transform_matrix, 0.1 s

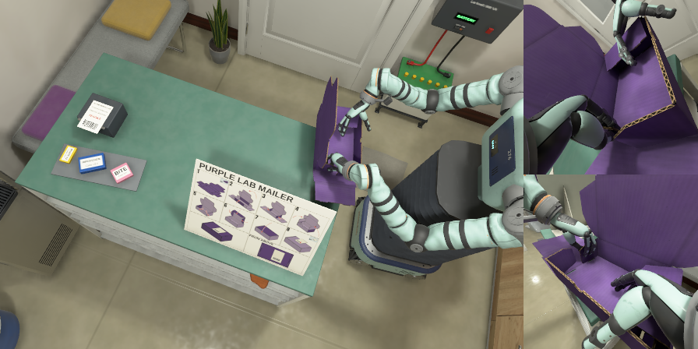R 495 -85 928, -35 51 -78, 91 38 -16, 81, tips 12 -10 103, 17 89 104, 4 89 105. L 561 80 918, 18 -1 -98, -69 72 -13, 0, tips 4 -38 101, 17 -39 103, 4 -50 107. Base. Camera 771 665 2101, 2 -38 -92, -97 -23 8
right matrix: -0.216 0.911 -0.352 0.495 0.771 0.380 0.510 -0.085 0.599 -0.161 -0.785 0.928; gripper: 0.081; thumb: 0.012 -0.010 0.103; index: 0.017 0.089 0.104; middle: 0.004 0.089 0.105
left matrix: -0.706 -0.687 0.175 0.561 -0.699 0.716 -0.009 0.080 -0.119 -0.129 -0.984 0.918; gripper: 0.000; thumb: 0.004 -0.038 0.101; index: 0.017 -0.039 0.103; middle: 0.004 -0.050 0.107
base: 0.000 0.000 0.000

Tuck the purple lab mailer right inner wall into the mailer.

right matrix: -0.206 0.914 -0.351 0.497 0.766 0.374 0.523 -0.089 0.609 -0.161 -0.777 0.936; thumb: 0.013 -0.010 0.104; index: 0.017 0.090 0.104; middle: 0.003 0.089 0.105
left matrix: -0.706 -0.687 0.169 0.562 -0.698 0.716 -0.002 0.083 -0.120 -0.119 -0.986 0.911; thumb: 0.018 -0.066 0.085; index: 0.016 -0.021 0.092; middle: 0.004 -0.035 0.100
